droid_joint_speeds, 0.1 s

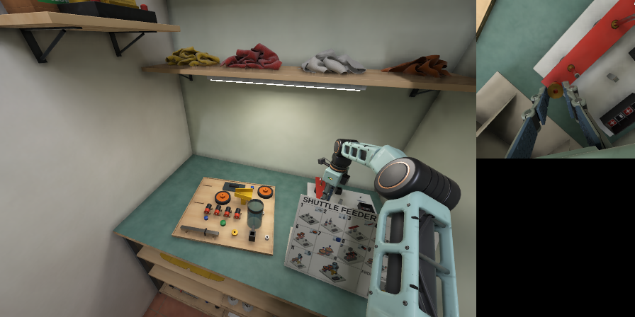R joints 15 62 28 56 -27 68 -50, 687 -32 133, 0 0 -100, 86 -50 0, 28. Torso joints 401. Base. Camera 3 165 756, 78 28 -56, 33 -94 0

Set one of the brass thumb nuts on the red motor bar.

[0.00, 0.03, -0.02, 0.04, -0.01, -0.08, 0.01, 1.00, 0.000, 0.000, 0.000, 0.00]
